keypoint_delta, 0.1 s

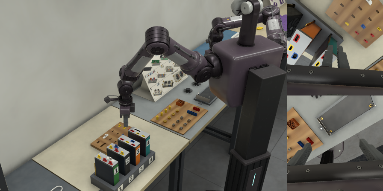R 430 982 1887, 0 100 0, 91 0 42, 110. L -86 1028 1370, 0 100 0, 3 0 100, 10. Base. Camera 1221, 0 53 85, 100 0 0

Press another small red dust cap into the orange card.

R500500500500500500500500500 L513520554492500502510500495 B500500500
